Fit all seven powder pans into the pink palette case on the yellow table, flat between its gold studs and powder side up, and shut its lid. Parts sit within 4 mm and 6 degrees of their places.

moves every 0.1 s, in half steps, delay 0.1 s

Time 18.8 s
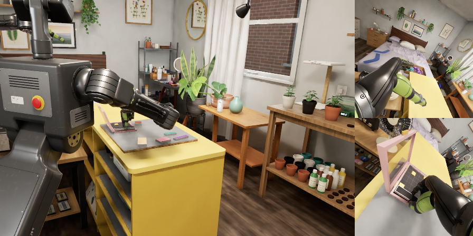C516 R434618609499600503457497590007t517532624i516562626m506545563r490543556l478542551e492577526 L351506607555545570574512434096t515512623i521394624m504394625r487393622l472396602e273497532

Rt500497500i501503500
Rt500496500i501504500
hold
Rt500497500i500502500m500499503r500499502l500499501
Rt499498500i499501500m500499507r500500504l501497503
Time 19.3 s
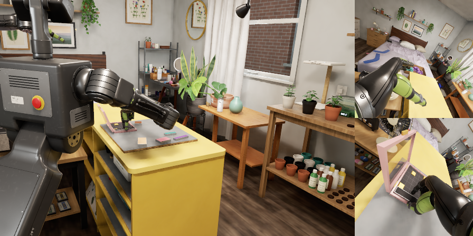C516 R434618609499600503457497590013t517528624i517567626m506545563r490543556l478542551e492577526 L351506607555545570574512434096t515512623i521394624m504394625r487393622l472396602e273497532

Rm500498507r500499504l500499504
Rm500499507r500498507l501499503
R501496498m500500505r500498505l501499506
R501492498i499500499m500500502r500500503
R501486498t499500500m500501502r500500502
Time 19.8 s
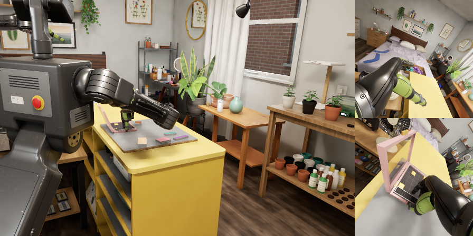C516 R434618609499600503457497590014t516526624i516568626m506543572r490541563l479540556e492577526 L351506607555545570574512434096t515512623i521394624m504394625r487393622l472396602e273497532

R502476497
R502468497
R501476498r500499501
hold
R499498497500498500500
